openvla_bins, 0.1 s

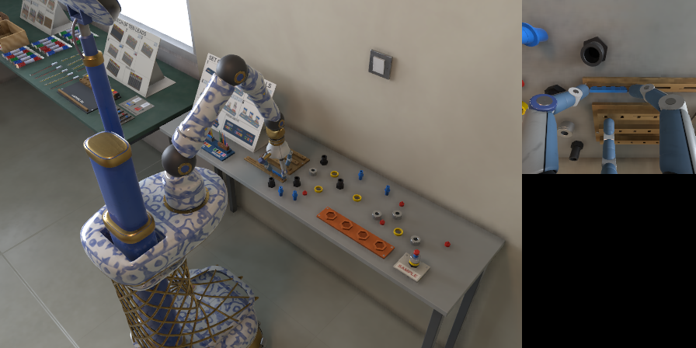R 77 -20 1979, 12 69 71, -28 -66 69, 66, tips 0 -41 147, 36 21 147, -35 20 147. Base. Camera 2099, -4 -75 -66

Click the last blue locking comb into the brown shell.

128 128 128 128 128 128 113 128 130 128 126 126 128 130 127 128 128 128 128
